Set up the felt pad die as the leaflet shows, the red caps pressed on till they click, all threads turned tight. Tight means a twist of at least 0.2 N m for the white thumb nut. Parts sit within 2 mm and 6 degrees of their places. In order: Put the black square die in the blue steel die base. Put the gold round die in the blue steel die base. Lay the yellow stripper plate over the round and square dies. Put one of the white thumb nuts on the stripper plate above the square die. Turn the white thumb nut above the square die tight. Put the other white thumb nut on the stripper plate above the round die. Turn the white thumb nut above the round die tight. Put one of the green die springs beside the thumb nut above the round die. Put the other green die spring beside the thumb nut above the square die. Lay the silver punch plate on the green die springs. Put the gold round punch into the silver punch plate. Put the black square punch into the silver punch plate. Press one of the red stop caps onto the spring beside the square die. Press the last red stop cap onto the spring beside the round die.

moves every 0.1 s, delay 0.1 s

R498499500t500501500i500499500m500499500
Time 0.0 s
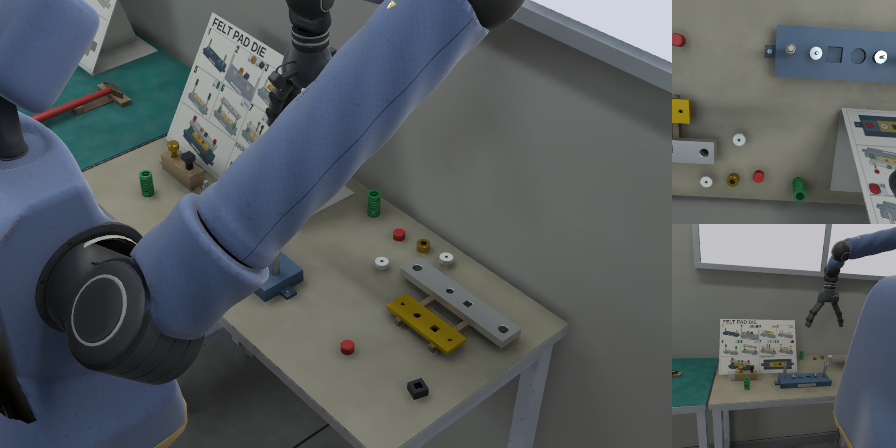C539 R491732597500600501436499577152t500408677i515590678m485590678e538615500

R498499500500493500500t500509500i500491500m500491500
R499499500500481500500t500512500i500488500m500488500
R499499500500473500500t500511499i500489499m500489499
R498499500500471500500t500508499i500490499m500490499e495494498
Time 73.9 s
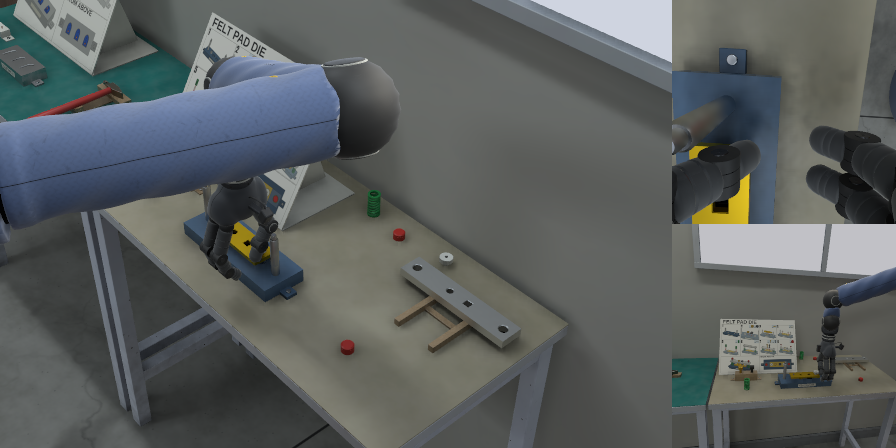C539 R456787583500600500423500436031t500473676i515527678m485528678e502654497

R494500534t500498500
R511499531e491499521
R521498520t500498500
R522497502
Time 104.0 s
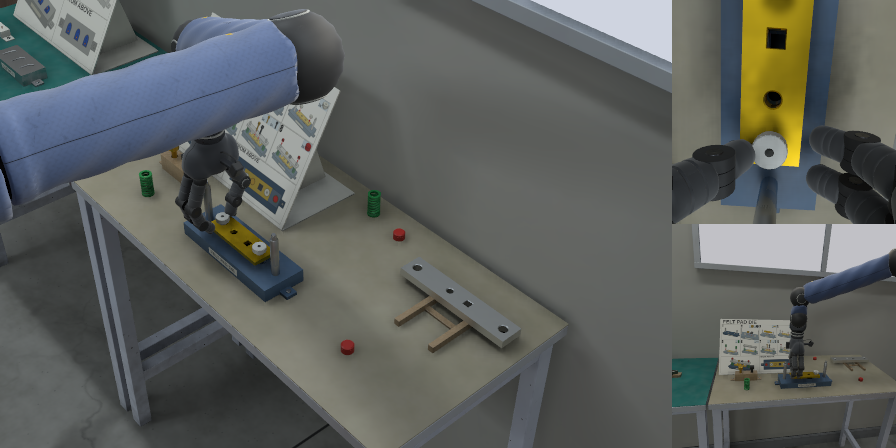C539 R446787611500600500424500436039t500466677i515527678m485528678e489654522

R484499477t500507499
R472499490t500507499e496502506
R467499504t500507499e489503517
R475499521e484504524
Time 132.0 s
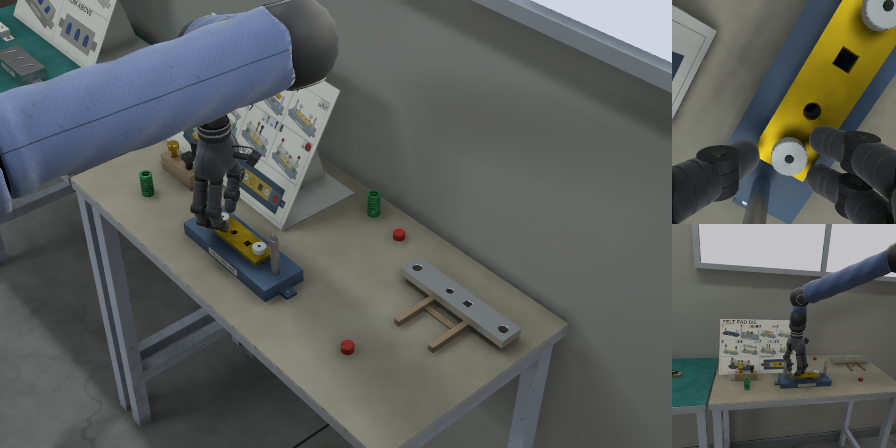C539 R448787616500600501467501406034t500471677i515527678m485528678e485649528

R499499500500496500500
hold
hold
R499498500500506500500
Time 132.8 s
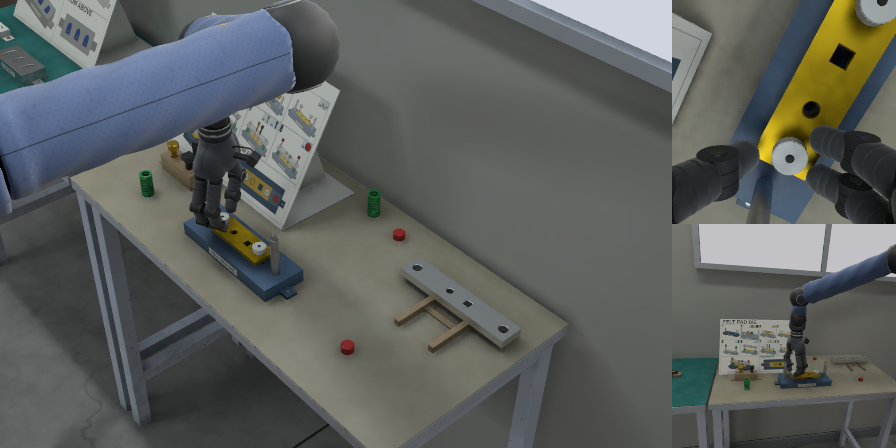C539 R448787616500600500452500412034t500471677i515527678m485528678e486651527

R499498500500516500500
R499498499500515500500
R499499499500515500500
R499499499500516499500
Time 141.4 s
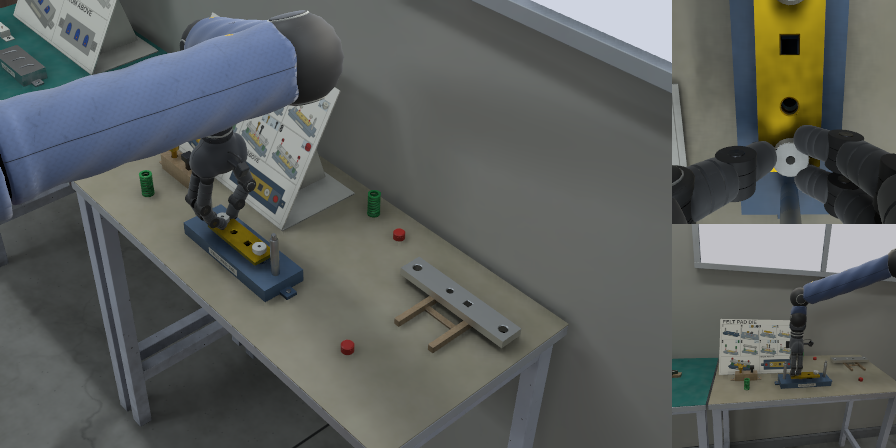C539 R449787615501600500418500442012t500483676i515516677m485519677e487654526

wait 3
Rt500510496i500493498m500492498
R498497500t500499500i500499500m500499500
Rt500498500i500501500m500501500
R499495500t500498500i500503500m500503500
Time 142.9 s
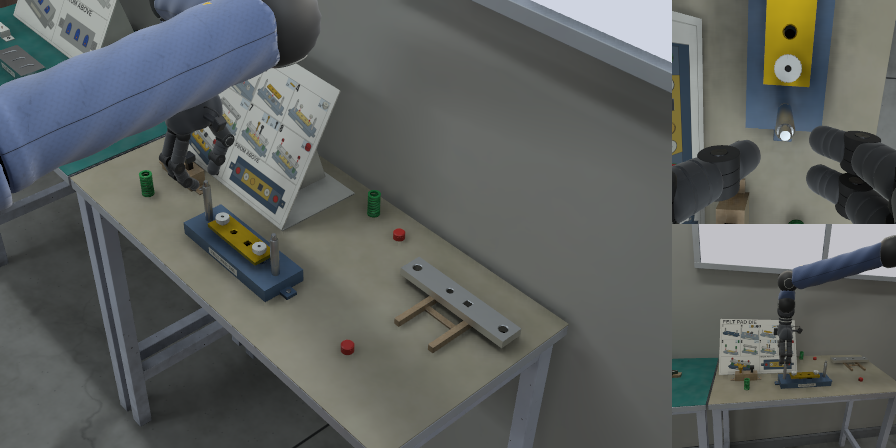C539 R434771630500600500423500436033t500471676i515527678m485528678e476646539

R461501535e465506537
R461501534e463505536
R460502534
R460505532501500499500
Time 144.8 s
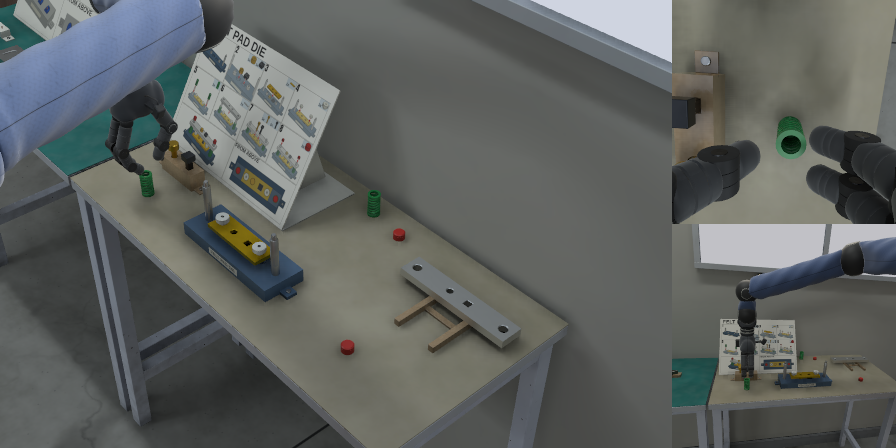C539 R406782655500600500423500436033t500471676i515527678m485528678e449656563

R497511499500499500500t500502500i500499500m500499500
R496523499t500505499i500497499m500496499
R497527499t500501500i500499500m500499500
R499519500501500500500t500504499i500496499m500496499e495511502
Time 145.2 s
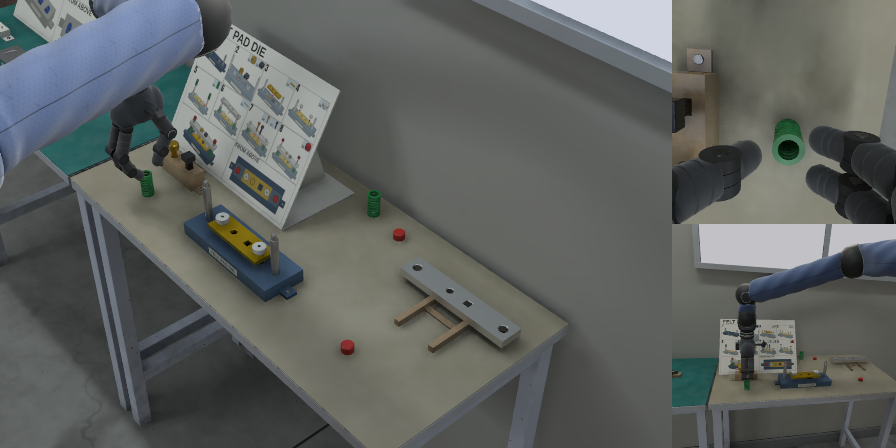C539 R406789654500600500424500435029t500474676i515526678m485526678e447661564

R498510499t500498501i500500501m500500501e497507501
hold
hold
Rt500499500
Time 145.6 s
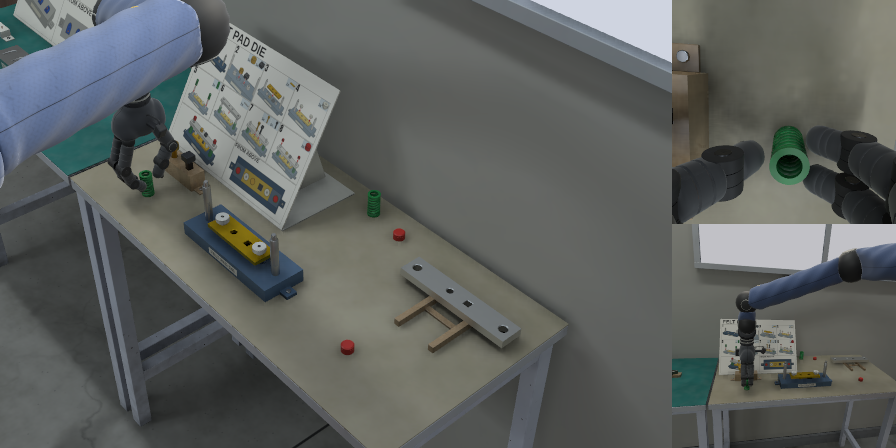C539 R406793654500600500424500435030t500473677i515525678m485526678e447662564

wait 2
R499499499t500505500i500494500m500494500
hold
Rt500505500i500494500m500494500
Rt500505500i500494500m500494500
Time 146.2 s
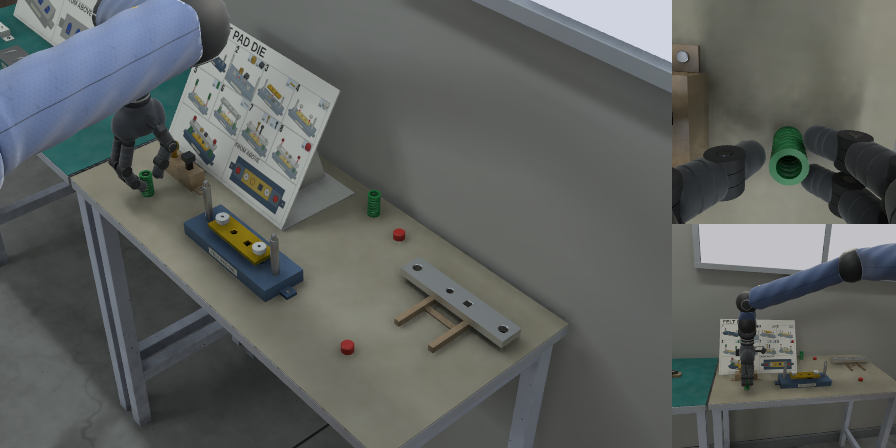C539 R406793654500600501424500435021t500477677i515521678m485521679e447662564

Rt500505500i500494500m500494500
Rt500501499i500498499m500498499
Rt500505498i500496498m500495498
Rt500510496i500493497m500492496
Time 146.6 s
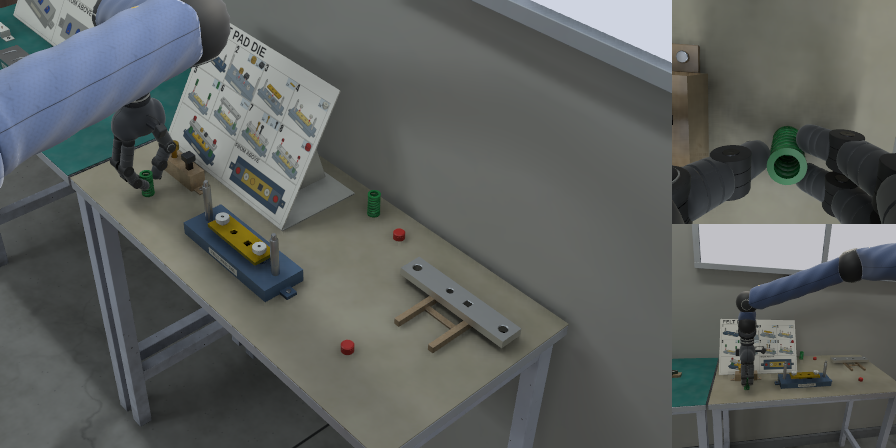C539 R406793654500600501424500435018t500478677i515518679m485519679e447662564

Rt500513495i500491497m500490496
hold
Ri500491497
hold
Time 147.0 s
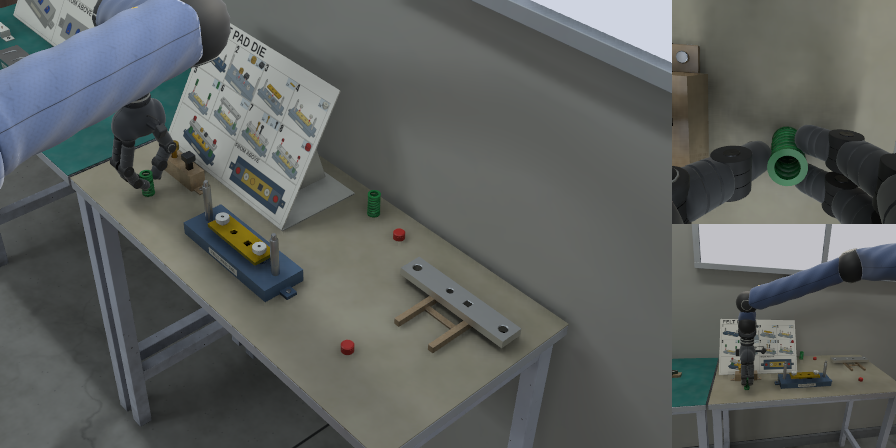C539 R406793654500600501424500435015t500480676i515517678m485518678e447662564

hold
R501485498t500509497i500493497m500491497
R505471495t500508498i500494498m500493498
R514462487t500508497
R522463477t500509497
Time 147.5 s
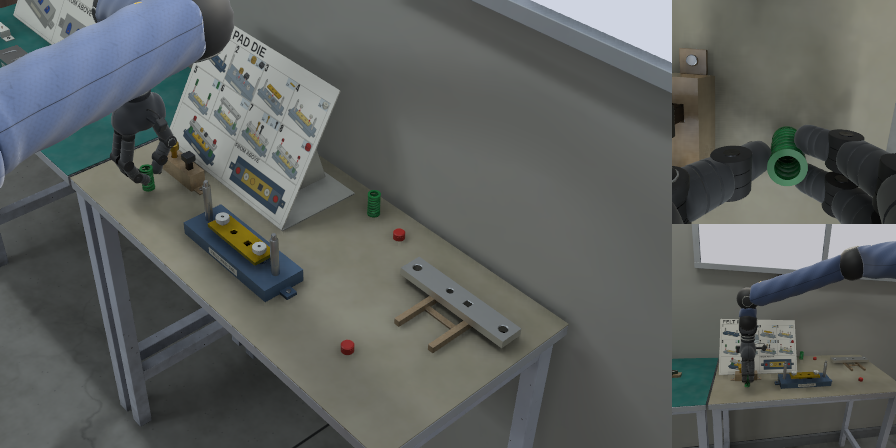C539 R407786653500600501424501435015t500480677i515517678m485518678e453656561

R529465473t500510496i500493497m500491497
R533468470t500511496i500492497e532478473
R533470470t500512496m500490496
R533469470
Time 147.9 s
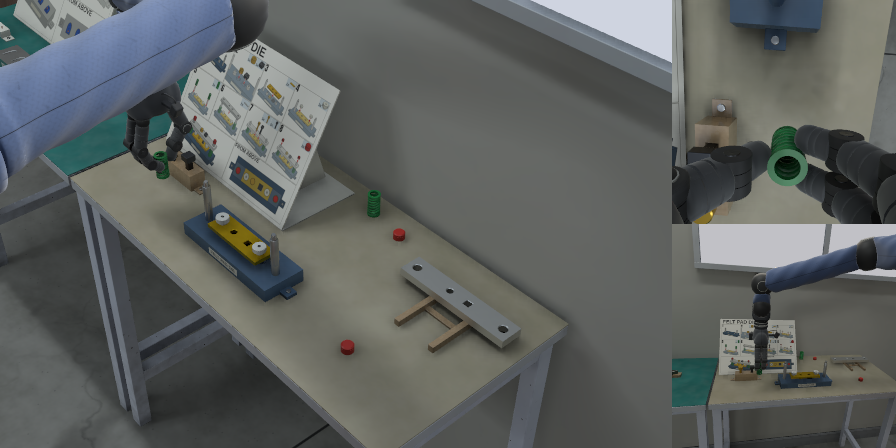C539 R420772642500600502424501435015t500480676i515517678m485518678e467647548

R533467471e525471472
R533468472e520464474
R531474475e519473474
R527485476
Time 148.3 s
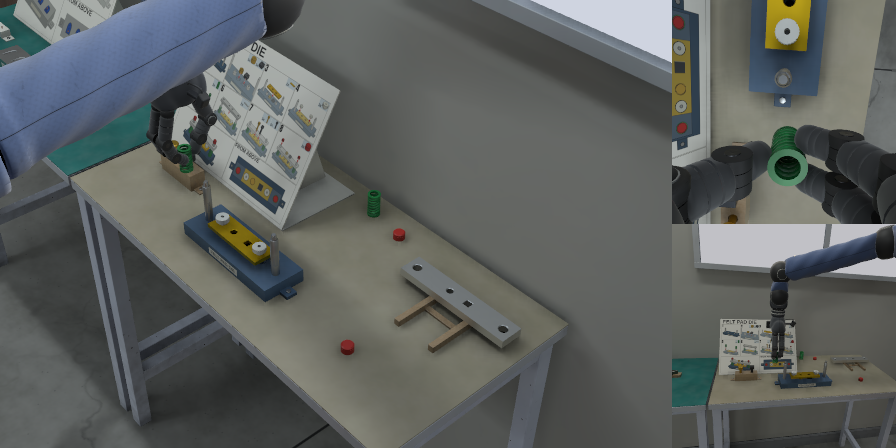C539 R434759630500600502424501435014t500480676i515517678m485518678e478634535

R518500484
R508512493
R501512498499500500500
hold
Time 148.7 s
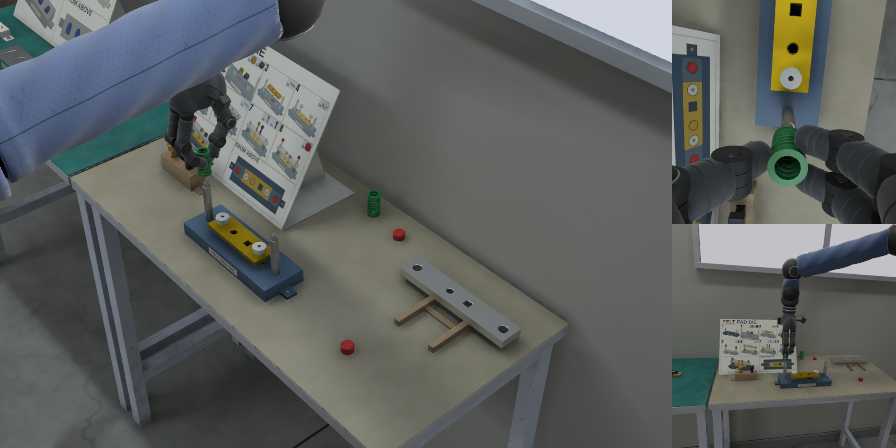C539 R441761624500600501424500435014t500480676i515517678m485518678e481635532

hold
hold
hold
hold
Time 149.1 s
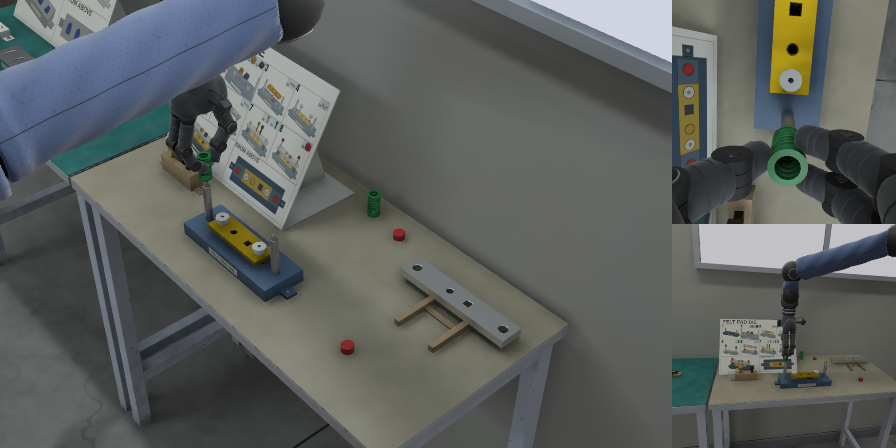C539 R441761624500600501424500435014t500480676i515517678m485518678e481635531

R498500500
R498501499
R498502498
R498503498
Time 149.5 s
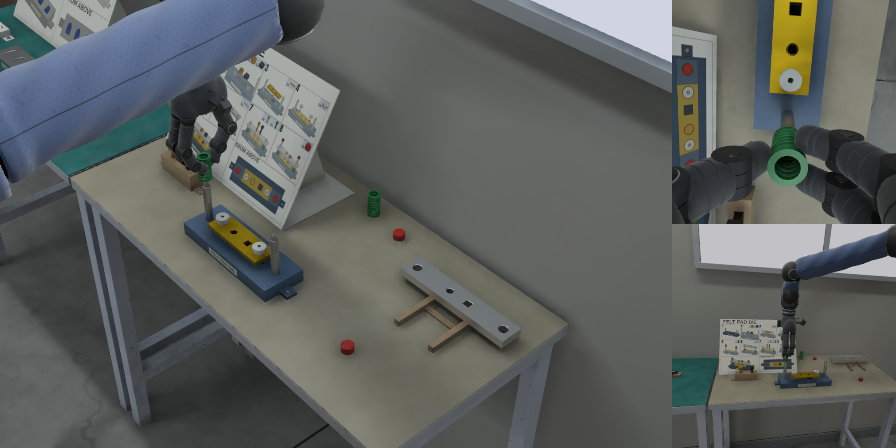C539 R441762624500600501424500435014t500480676i515517678m485518678e481636532

R498504498
R498504499
R498503499
R498503500
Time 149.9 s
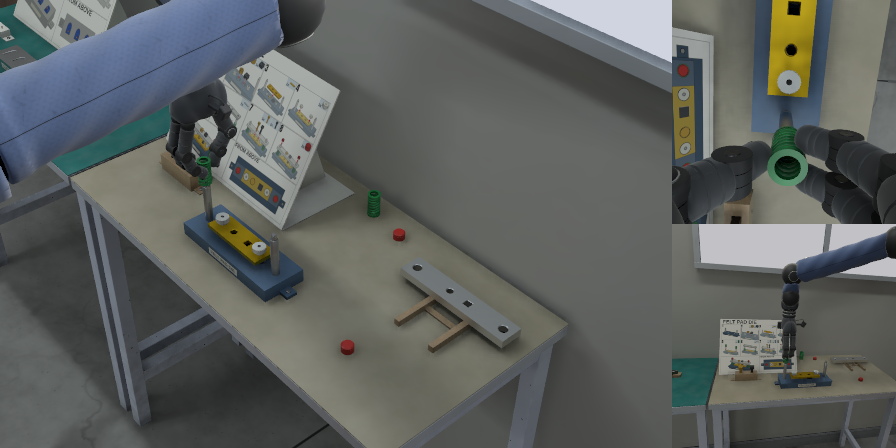C539 R440764624500600501424500435014t500480676i515517678m485518678e481637532

R499503499
R499504499
R499504499
R498503500
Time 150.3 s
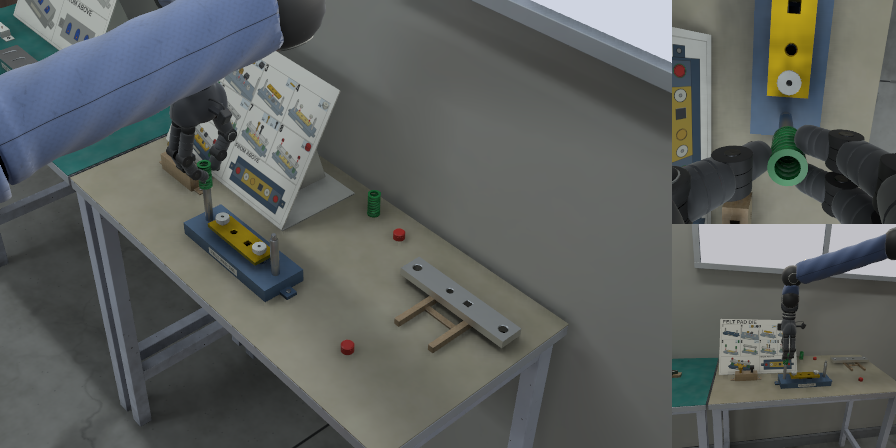C539 R441766624500600500424500435014t500480676i515517678m485518678e481639532

R498502500
hold
hold
hold
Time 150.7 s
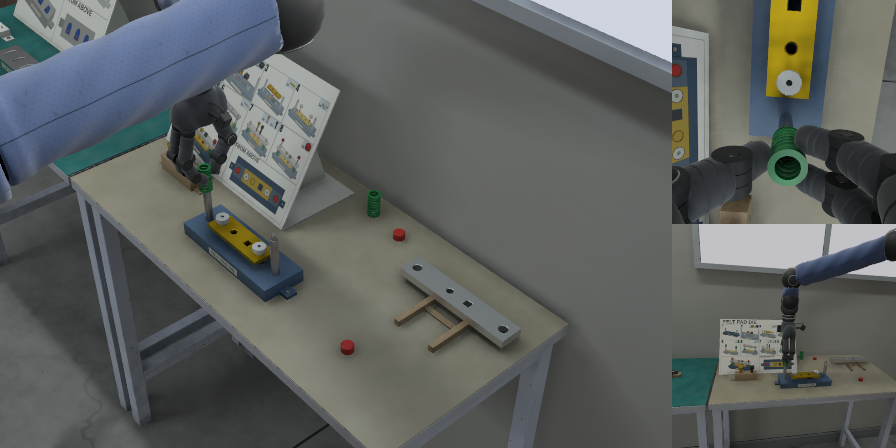C539 R440768624500600501424500435014t500480676i515517678m485518678e481639532

hold
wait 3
R498511499501500499500
R498526499
R499535498e496521507
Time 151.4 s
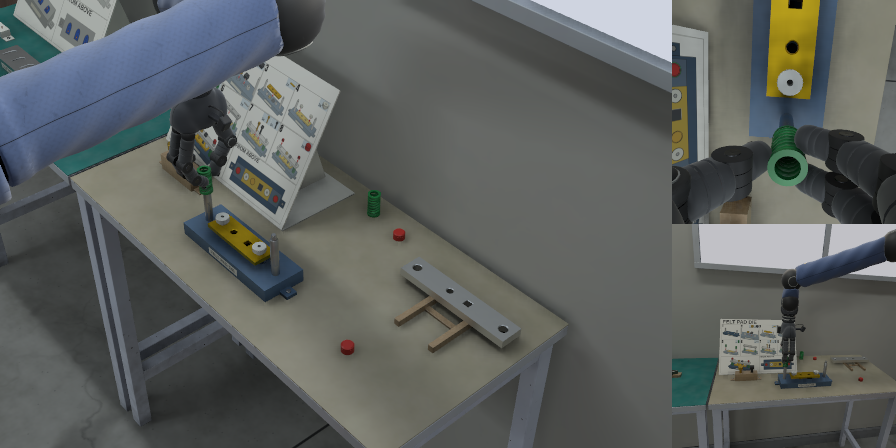C539 R440773624501600501424501435014t500480676i515517678m485518678e481642533

R499534499
R499527499
R498518500
R498509499
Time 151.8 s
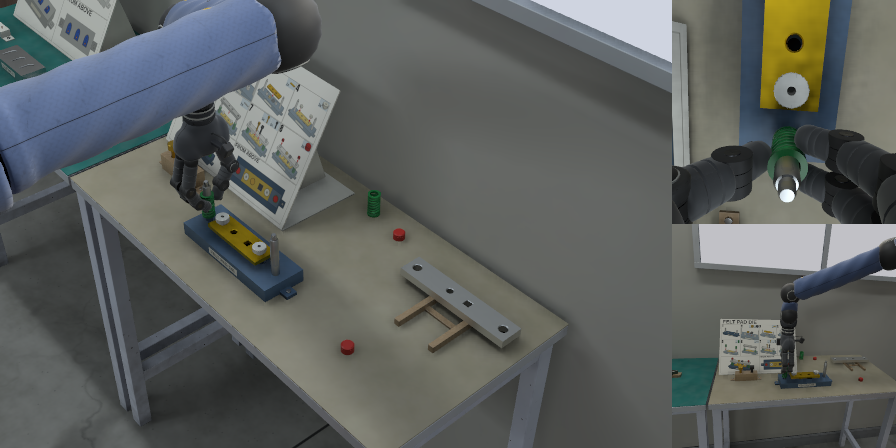C539 R440785624501600501424501435014t500480676i515517678m485518678e480649535

hold
Rt500510496i500493498m500492497
hold
Rt500506498i500496499m500495499
R499499499t500502499i500499499m500498499
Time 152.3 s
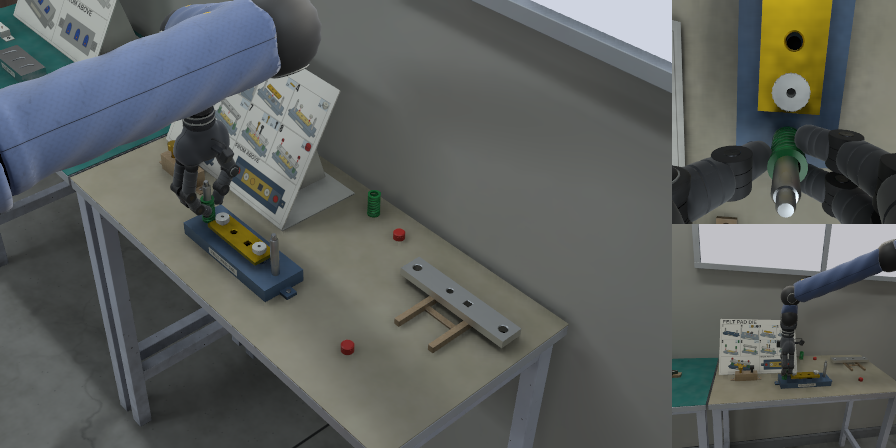C539 R440786624501600501424501435015t500480676i515517678m485518678e480650535

Rt500499500i500501500m500501500
Rt500498500i500502500m500502500
R498496500t500497500i500503500m500503500
R498483500t500496500i500504500m500504500
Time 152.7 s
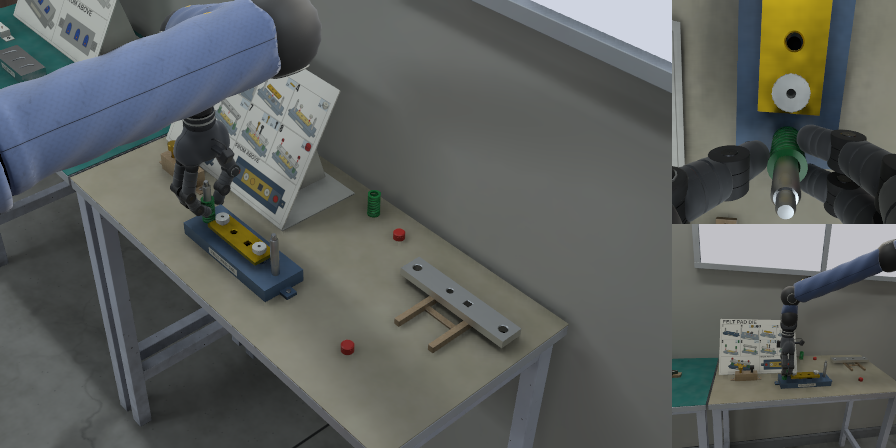C539 R440786624501600501424501435020t500477677i515519678m485521679e480650535

R499467498500502500500t500493500i500509500m500508500
R503457491500508500500t500495500i500507500m500506500
R510457481500514500500
R526471475500517500500e518487473
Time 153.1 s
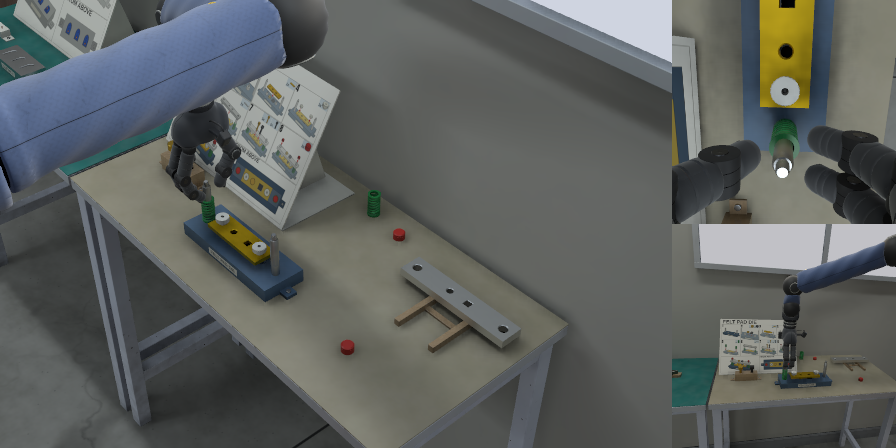C539 R442771620501600502417502444033t500471677i515527678m485527679e484642528

R541487474499518500500
R550499478499518500500
R552502483499518500500
R553503485499517500500
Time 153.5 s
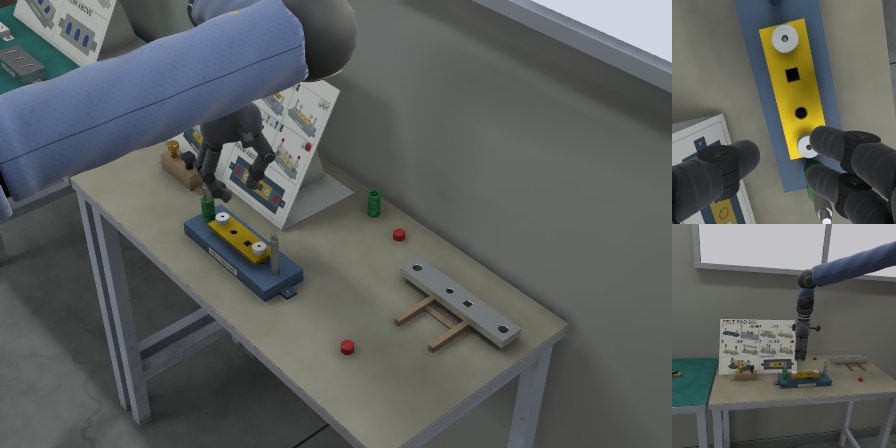C539 R462769611501600501406501467034t500471677i515527678m485528679e493642515

R553504486500517500500e513507477
R553505489500517500500e510508482
R554505493500518499500e507508487
R554507501500518499500e502510497
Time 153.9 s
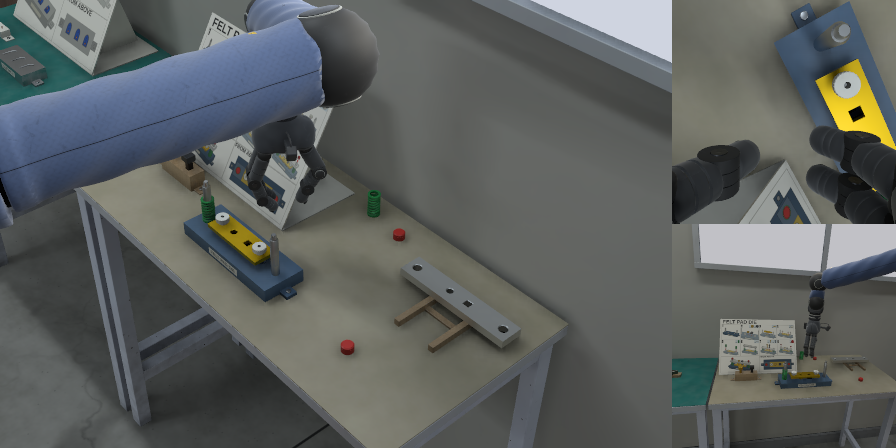C539 R485771607500600500400500492034t500471677i515527678m485528679e497644506

R553508508500518499500
R550509519500517499500
R546510527500517499500
R540510536500517499500
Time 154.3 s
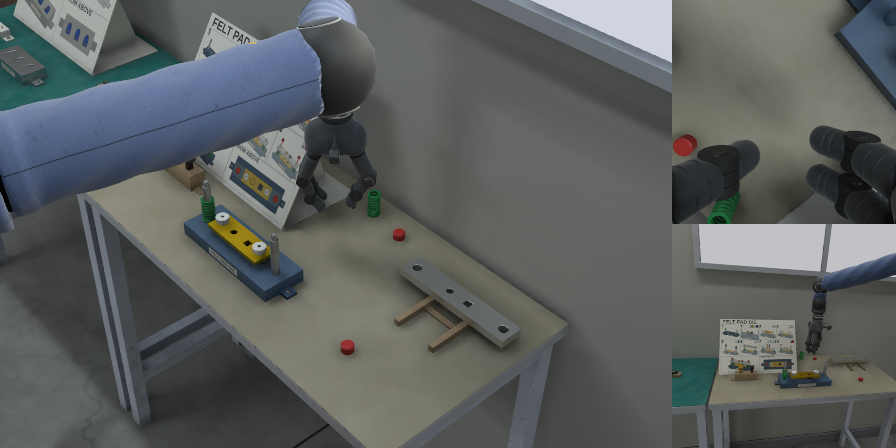C539 R507776613500600500401500517034t500471677i515527678m485528679e495650513

R533509541500517499500
R525507541501516498500
R519506538501514498500
R513506531501510498500
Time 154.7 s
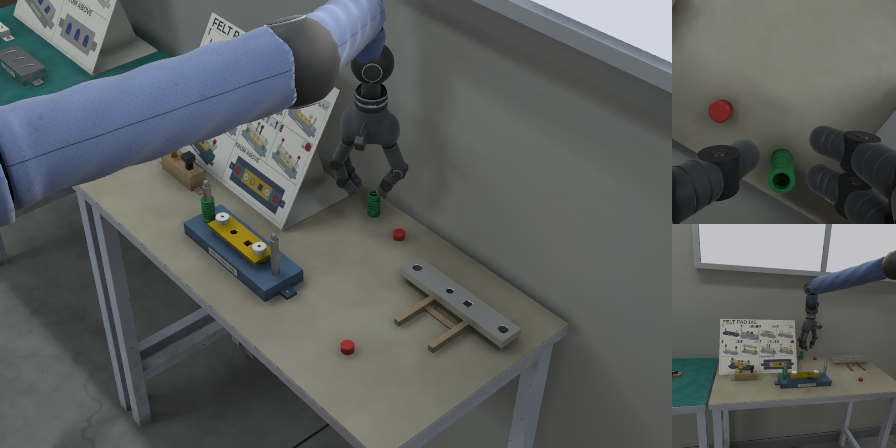C539 R520780629499600499408499540034t500471677i515527678m485528679e482659532

R507506524501507498500
R503503514501504498500
hold
hold
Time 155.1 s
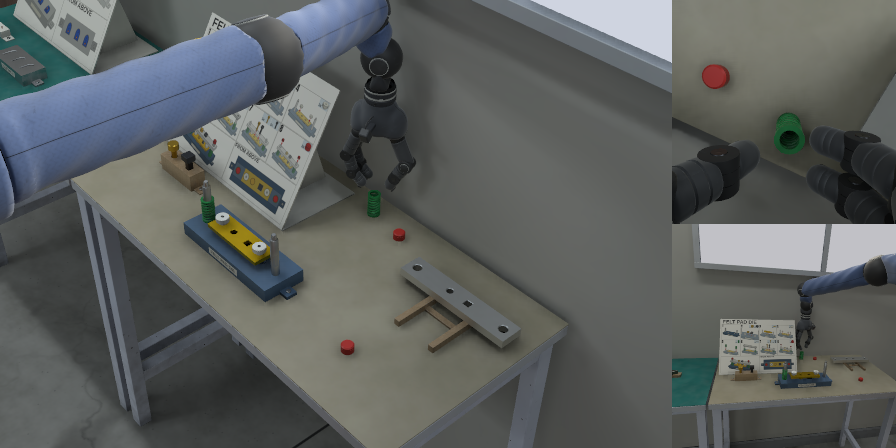C539 R523782636500600500411500546034t500471677i515527678m485528679e473664542

R497498498500500499500
R497499499
hold
Rt500502500i500498500m500498500
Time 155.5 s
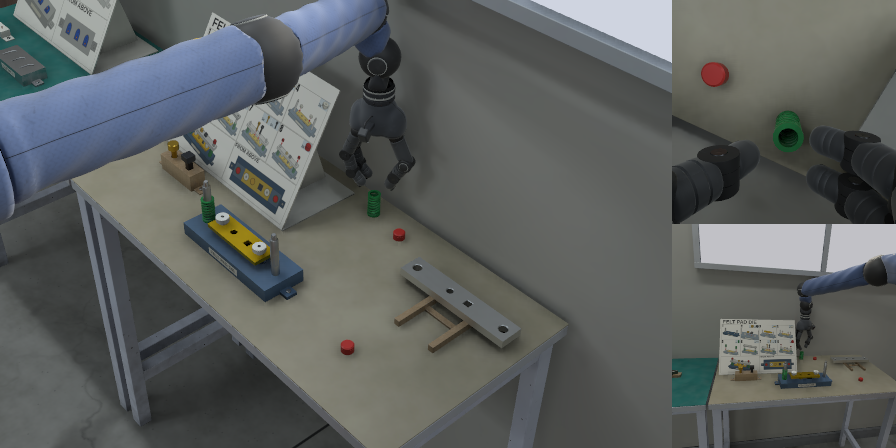C539 R522782637500600500411500546034t500471677i515527678m485528679e473664543

R497507497t500503499i500497499m500497499e489509509
R495519495t500501500i500498500m500498500e489516507
R495524495m500499500e488521507
R497523496e487524509
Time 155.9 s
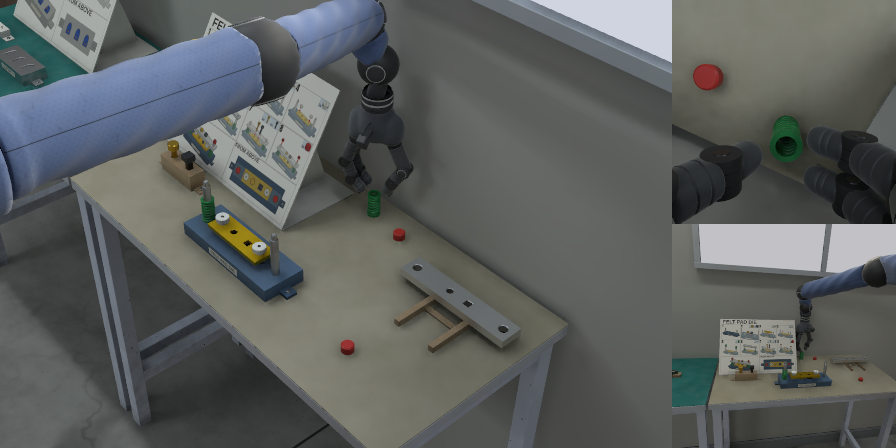C539 R521789636500600499411501546030t500473677i515525678m485526678e472668543

R498512498e487517509
Re489512507
hold
hold
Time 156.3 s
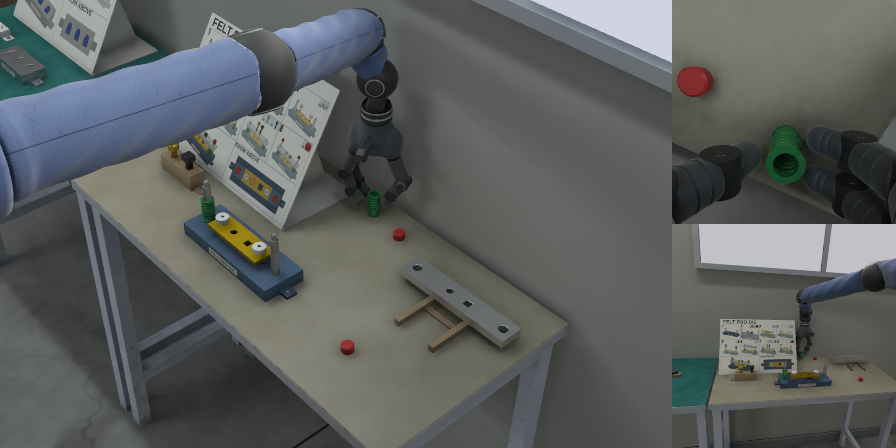C539 R521793636500600500411500546030t500473677i515525678m485525678e471670543

hold
R498499498
Rt500505500i500495500m500494500
hold
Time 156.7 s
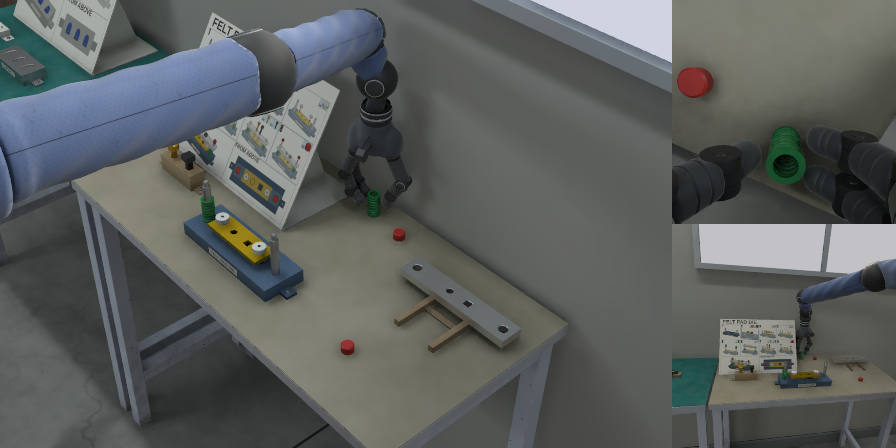C539 R521793636500600500411500546028t500474677i515524678m485524678e471670544

Rt500505500i500494500m500494500
Rt500505500i500494500m500494500
R498498498t500501500i500494500m500494500
Ri500494500m500499500
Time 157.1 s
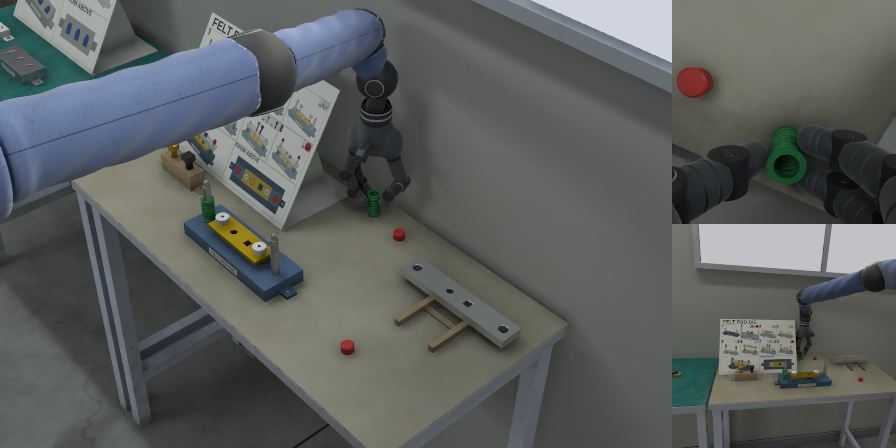C539 R522793636500600500411500546018t500478677i515517679m485519679e471670544

Rt500502499i500499499m500497498
Rt500508497i500497498m500494497
Rt500512496i500495497m500491497
Rm500492498
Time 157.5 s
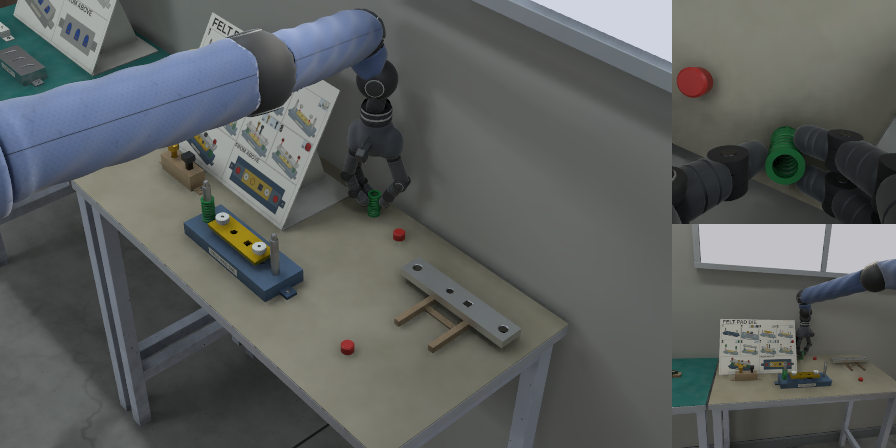C539 R522793636500600500411500546016t500479677i515516678m485518678e471670544

Rt500510497
Rt500509497
Rm500491497
hold
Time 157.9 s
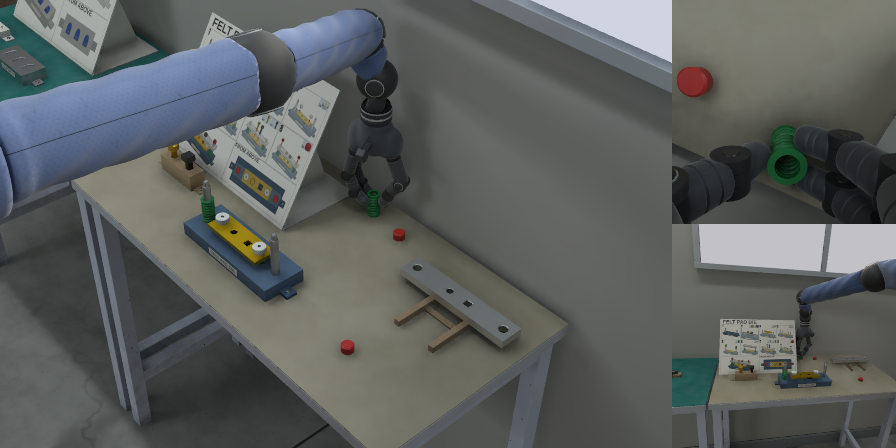C539 R522793636500600500411500546015t500479676i515516678m485518679e471670544

hold
hold
hold
R497498496
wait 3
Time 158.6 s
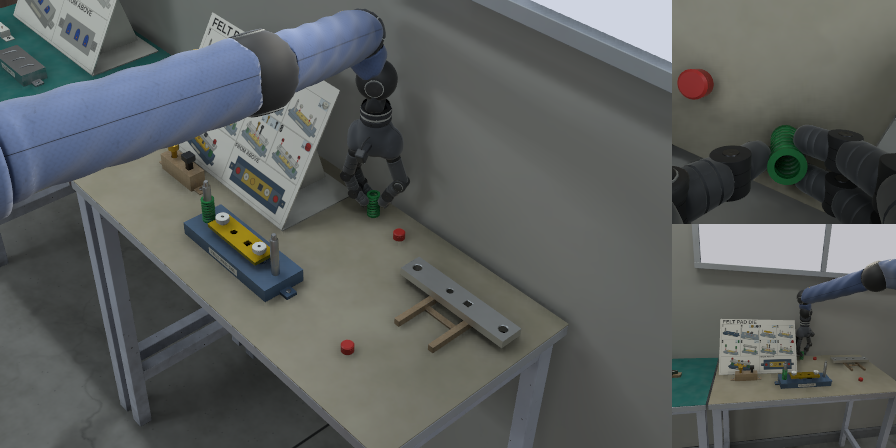C539 R521793635500600500411501546015t500479676i515516678m485518679e472670543

R494490490500497500500
R489482481500493500500
R484476470500490500500i500494498m500490497
R478476465500487501500t500511496i500493498m500489496
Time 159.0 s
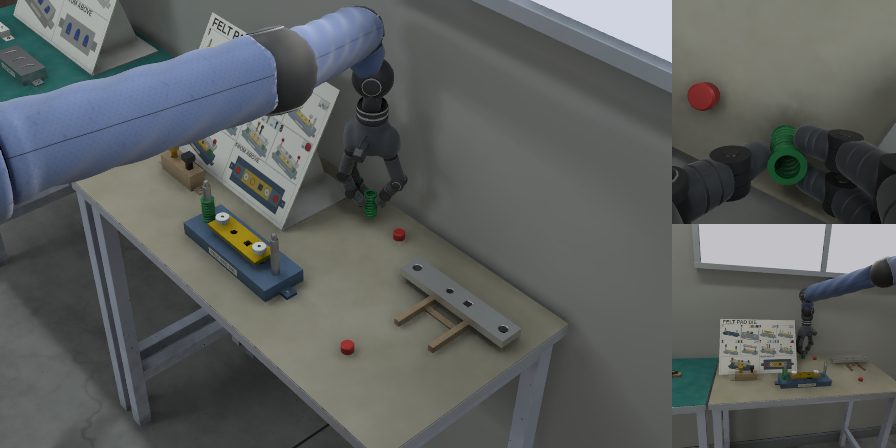C539 R518788629501600500408501538015t500479676i515516678m485518679e482662531

R475476463500485501500t500512496i500492498m500488496
R472475463500483501500
R469475464499483501500i500492497
R467475465499483501500e517480468
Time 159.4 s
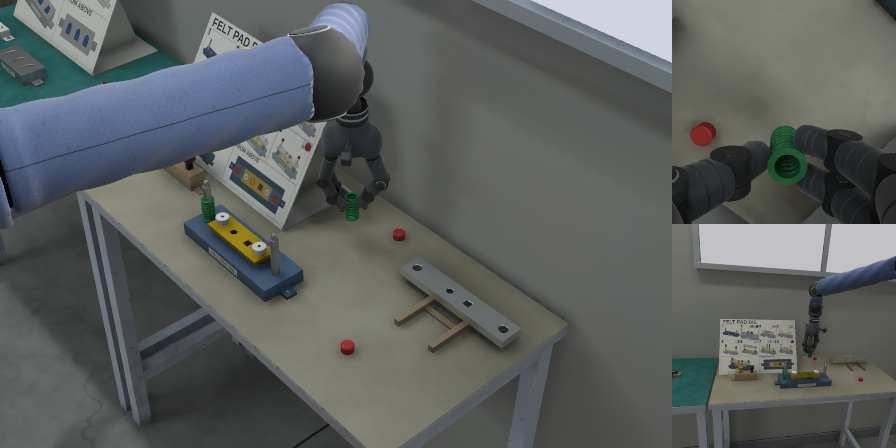C539 R507778614502600501401502516015t500480677i515516678m485518679e495652512

R465475467499483502500e514481471
R464474468499483502500e511482474
R464473468499483501500
R465474468498483501500
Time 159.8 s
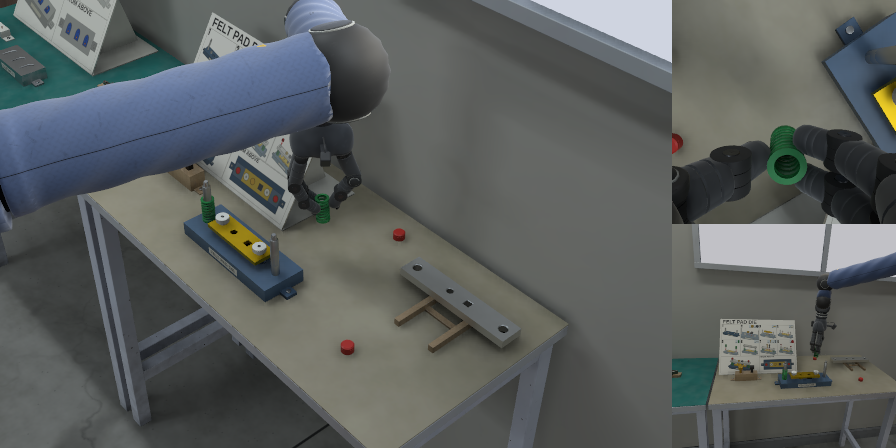C539 R493768601501600501400502492015t500479677i515516678m485518679e501644498

R466472468498483501500
R467471469499483501500
R469477470499485501500e506487479
R472487473499486501500
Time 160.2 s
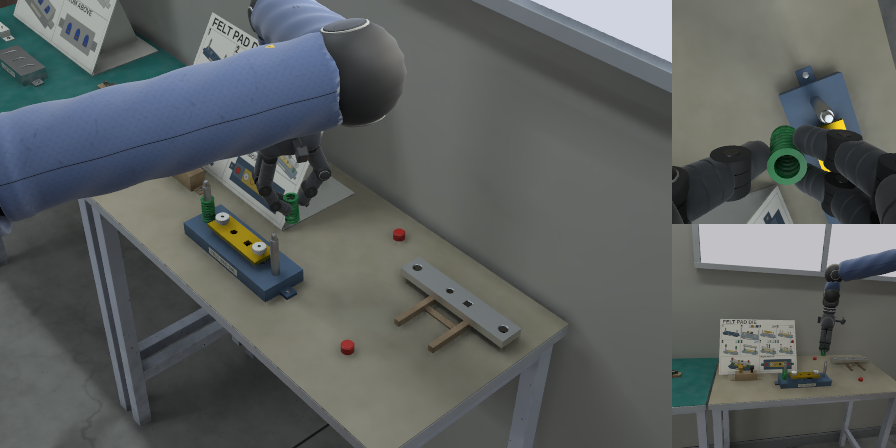C539 R479758588501600501405502469015t500479677i515516678m485518679e504637488

R480500482498489501500
R489512492498493501500
R496512499499497501500
hold
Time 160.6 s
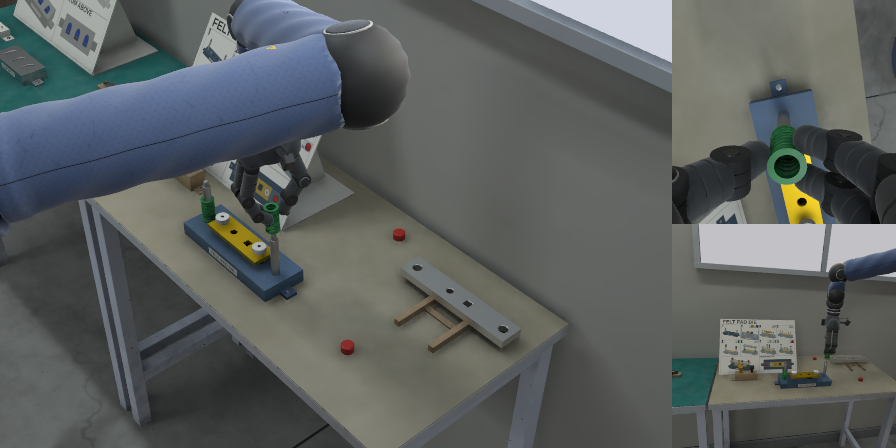C539 R474761583500600500409500458015t500479677i515516678m485518679e504638487

hold
R498497498
hold
hold
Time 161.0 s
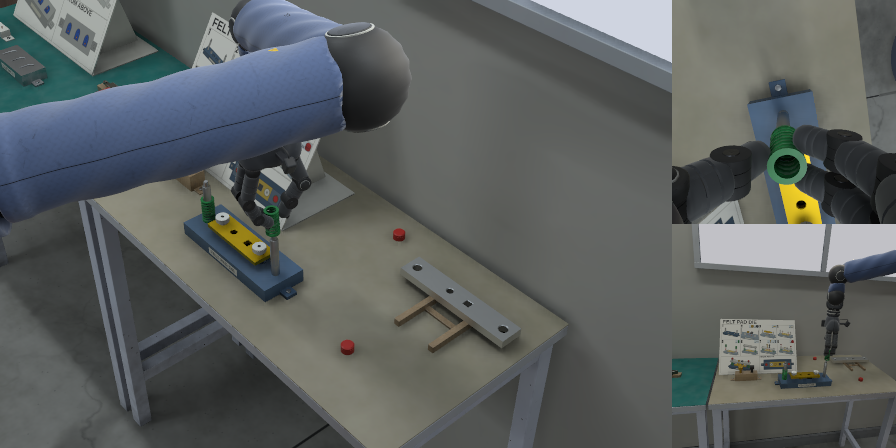C539 R474761583500600500409500458015t500479677i515516678m485518679e505638486

R499499501
R499499502
hold
hold
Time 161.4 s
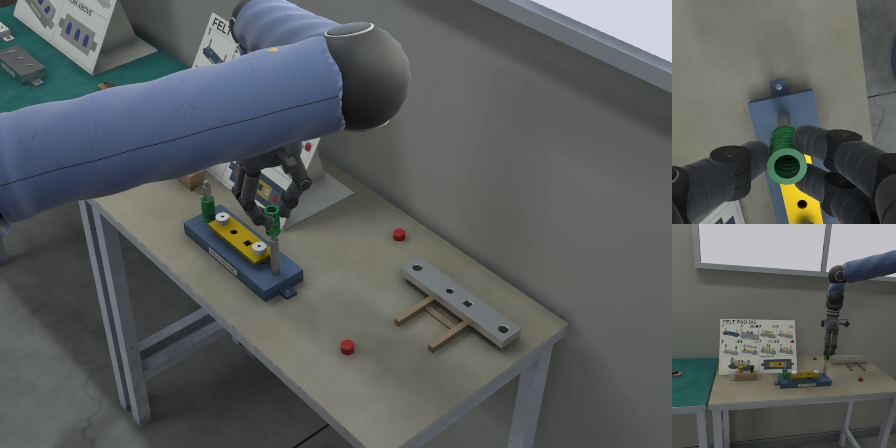C539 R474761584500600500409500458015t500479677i515516678m485518679e504638487

hold
R499499500
R500501501500499501500
R499503501
R499504501
R498505500
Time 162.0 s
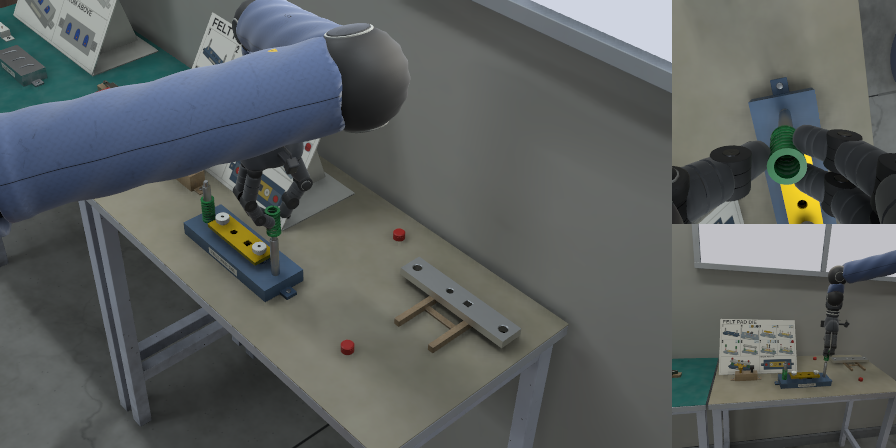C539 R475762584499600500410499457015t500479677i515516678m485518679e504639487

R498504499
R498504499
R499504500
R499504500
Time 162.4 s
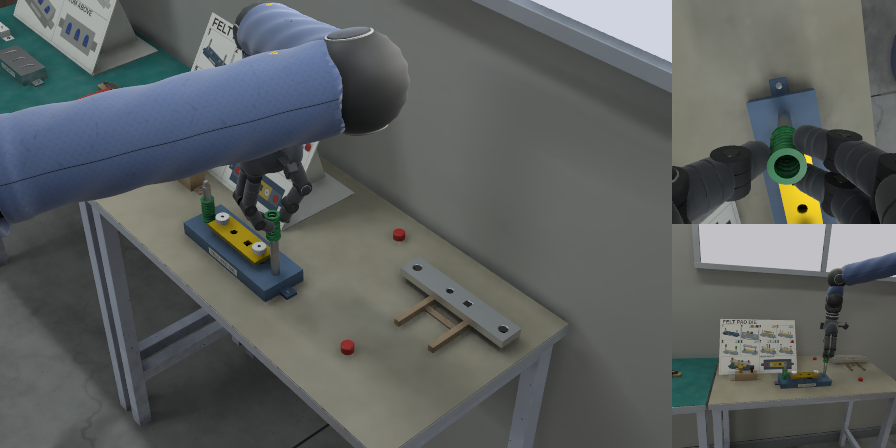C539 R474765584499600500410499457015t500479677i515516678m485518679e504641488

R499504499
R499503499
hold
hold
